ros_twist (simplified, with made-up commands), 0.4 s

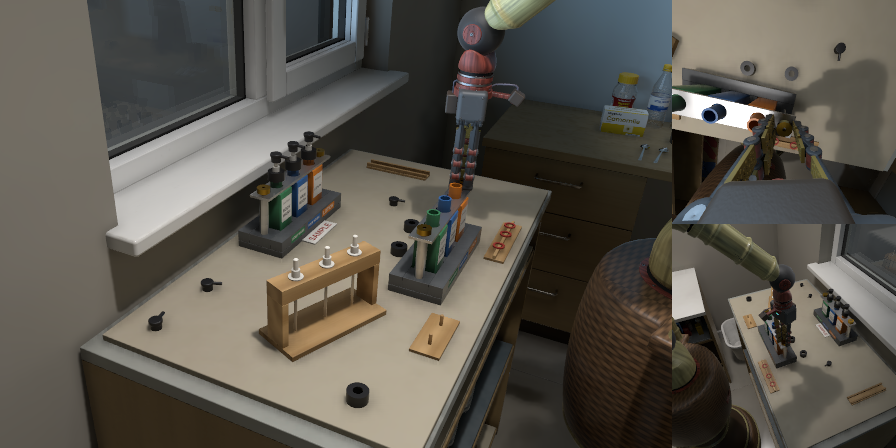R 462 108 157, 0 0 -100, 62 -79 0, 29. Base. Camera -242 1075 655, 66 -59 -47, -66 -75 3

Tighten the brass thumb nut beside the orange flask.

twist: {linear: {x: 0.002, y: 0.000, z: -0.002}, angular: {x: 0.00, y: 0.00, z: 0.30}}
gripper: {position: 0.014}
cmd_vel: {linear: {x: 0.000, y: 0.000}, angular: {z: 0.000}}
